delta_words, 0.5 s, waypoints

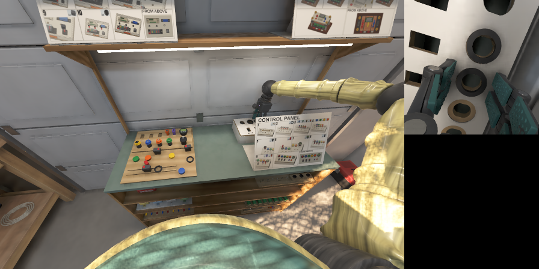R 390 579 750, -1 100 0, -11 0 99, 55. Base. Head -10 44. Camera 1518, 0 69 72, 100 0 0

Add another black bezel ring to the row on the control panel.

R left 16 up 15 near 9 tipnear 1 B500500500
